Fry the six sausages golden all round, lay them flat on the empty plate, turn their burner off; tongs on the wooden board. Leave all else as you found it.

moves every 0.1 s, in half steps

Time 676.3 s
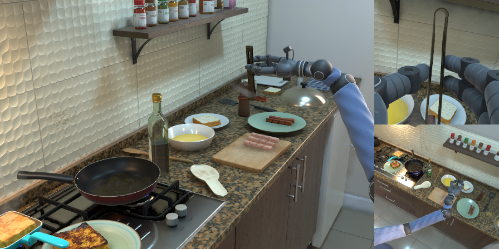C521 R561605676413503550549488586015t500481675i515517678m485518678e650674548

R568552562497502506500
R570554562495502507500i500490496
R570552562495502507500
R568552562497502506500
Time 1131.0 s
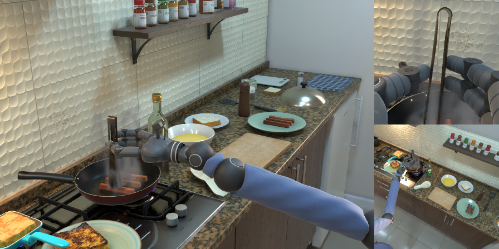C521 R444631549408499539539500592017t500481675i515520677m485520677e624676500

R503522496m500496499
R502518498e503502508
R500510498t500504498m500494499
hold
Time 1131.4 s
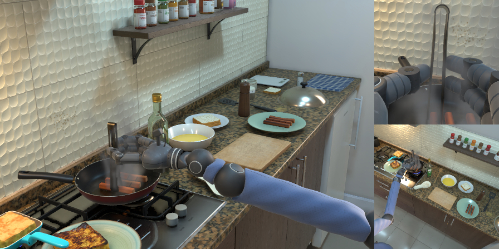C521 R444635549408499539539500592017t500481675i515520677m485521677e625677500

hold
Rt500502500i500499501m500498500
Rt500506498i500496499m500495498
Rt500511497i500492498m500491498
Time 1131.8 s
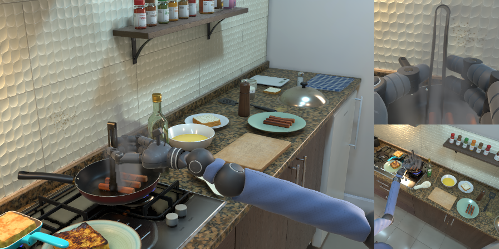C521 R444635549408499538538500592018t500480675i515520677m485522678e625677500

Rt500511496m500491497
Rt500511496m500491497
Ri500492497m500491497
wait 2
R500492498
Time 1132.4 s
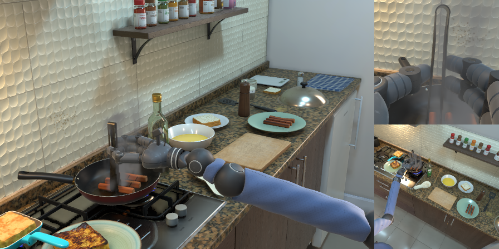C521 R444635549408499538538500592015t500482675i515519677m485521677e625677500

R500482498
R503464496
R503448496
R500446498
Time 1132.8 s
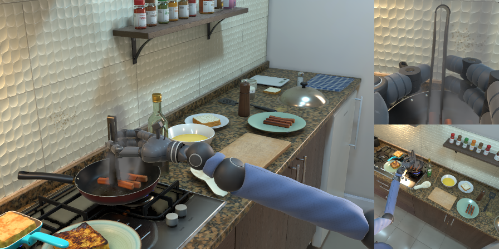C521 R444630549408499538538500592015t500482675i515519677m485521677e623676500

R500458498
R503474496
hold
hold
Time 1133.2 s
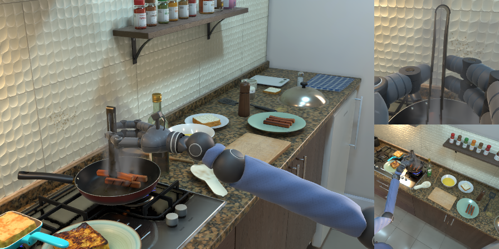C521 R444623549408500538538500592015t500482675i515519677m485521677e622674500

hold
hold
R512486502
R527474506500500498500e506502515
R549456513499502496500e514506518
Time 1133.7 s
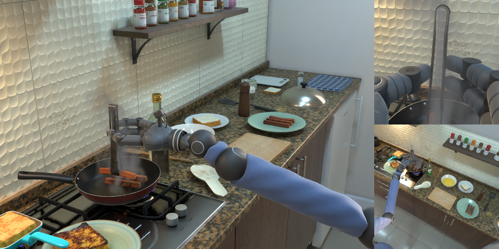C521 R446621550408500539539500592015t500482675i515519677m485521677e623675501

R566440519497502494500
R580436523497502494500
R585442528499502494500
R584456534501502496500
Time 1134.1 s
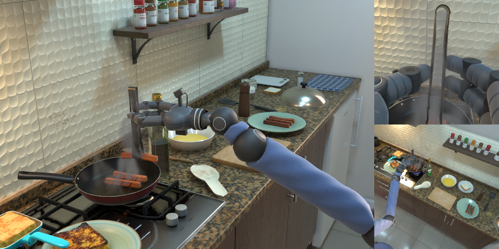C521 R462609556408505540540500592015t500482675i515519677m485521677e628678504

R587470542500502498500e539520528
R590488549498502498500e550524529
R592496553500502500500e557526528
R593502555500504500500e563528525
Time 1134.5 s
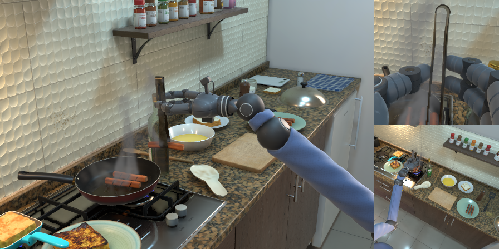C521 R481606566409507541541500591015t500482675i515519677m485521677e638683510

R593506555e565526525
R591504555502502500500e565524525
R591506557502502500500e567522527
R589506561e566518531
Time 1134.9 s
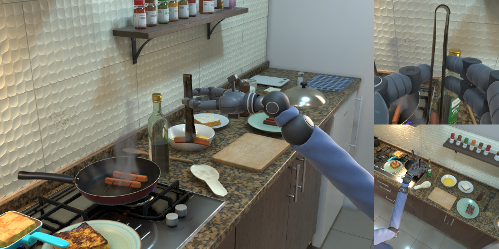C521 R502608579410507543543500590015t500482675i515519677m485521677e653689515

R582506562500502500500e562512535
R577506569502504498500e559508540
R574508575e558506546
R570506580504502499500e555500554
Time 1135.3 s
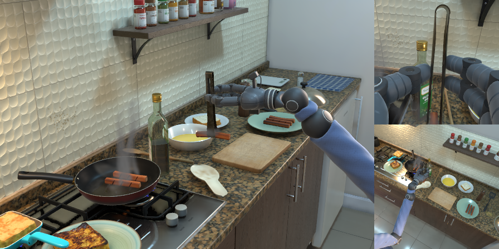C521 R518610594411507545545499589015t500482675i515519677m485521677e666691523

R565508586e555496556
R561506587504502499500e549492557
R560508589e551490557
R559506587505502497500e549488555
